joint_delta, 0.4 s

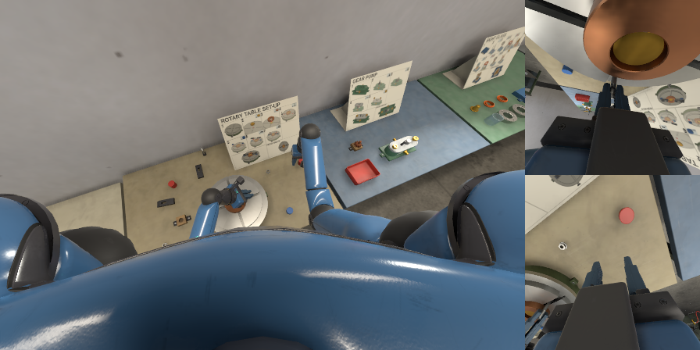R joints -2 12 93 0 -105 2, 509 -203 137, 0 0 -100, 0 -100 0, 42. L joints -11 -22 114 32 -68 124, 361 48 112, 30 -56 -77, 88 48 0, 11. Torso joints 845. Base. Camera 91 -3 899, 42 -2 -91, -5 -100 0

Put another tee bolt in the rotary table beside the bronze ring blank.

L500500507499494504511 B500500500
